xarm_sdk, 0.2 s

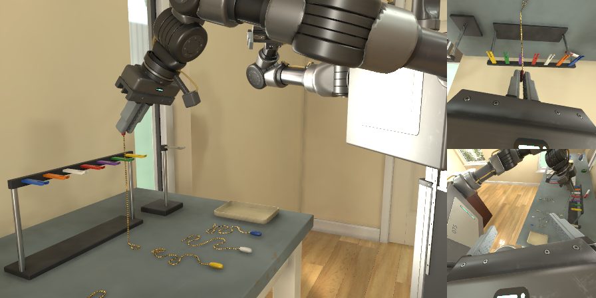R 342 -203 423, 26 85 -45, 96 -27 6, 110. L 731 19 247, 48 -38 -79, 74 66 14, 8. Camera 724 793 333, -23 -96 -18, -97 24 -1
right.set_servo_cartesian([341.6, -202.6, 422.6, 172.2, -63.1, 81.5])
right.set_gripper_position(850)
left.set_servo_cartesian([730.8, 18.8, 247.2, 170.1, 36.8, 125.8])
left.set_gripper_position(65)

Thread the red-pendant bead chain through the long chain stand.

right.set_servo_cartesian([341.6, -202.9, 422.5, 172.2, -63.1, 81.5])
left.set_servo_cartesian([731.9, 18.3, 233.0, 176.1, 37.7, 136.0])
left.set_gripper_position(3)
